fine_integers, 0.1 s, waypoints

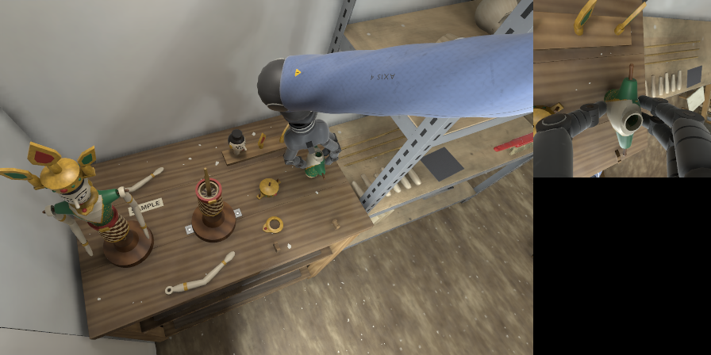R 911 -275 81, -5 -38 -93, -12 -92 38, 47, tips 0 -36 176, 15 34 178, -15 34 178. Base. Camera 528 70 801, 44 -23 -87, -33 -94 9
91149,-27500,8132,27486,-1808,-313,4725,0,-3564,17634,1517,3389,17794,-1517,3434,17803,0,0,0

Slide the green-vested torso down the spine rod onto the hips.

91160,-27499,12098,27560,-1794,-417,3292,0,-2713,17455,1517,2928,17733,-1517,2682,17679,-22,13,6
